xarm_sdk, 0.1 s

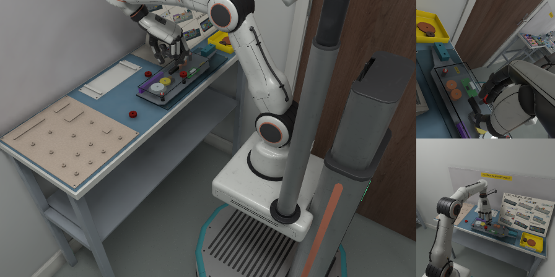R 550 -89 104, -1 0 -100, -86 -52 1, 35, tips 22 38 177, 34 94 178, 9 95 178, -14 57 94, -30 56 84. Base. Camera -232 810 872, 40 -59 -70, -83 -56 0
arm.set_servo_cartesian([550.0, -89.0, 104.2, 179.6, 0.3, -59.0])
arm.set_gripper_position(217)
arm.move_thumb(21.9, 38.4, 176.7)
arm.move_index(34.2, 94.5, 177.9)
arm.move_middle(9.1, 94.5, 177.8)
arm.move_ring(-13.9, 57.2, 93.9)
arm.move_little(-30.1, 55.8, 84.3)
base.move(0.0, 0.0, 0.0)

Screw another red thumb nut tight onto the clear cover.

arm.set_servo_cartesian([581.8, -84.4, 103.8, 180.0, -0.2, -41.6])
arm.set_gripper_position(216)
arm.move_thumb(21.7, 38.6, 176.7)
arm.move_index(34.3, 95.0, 177.9)
arm.move_middle(9.1, 94.3, 177.7)
arm.move_ring(-14.0, 57.3, 93.3)
arm.move_little(-30.5, 55.9, 84.0)
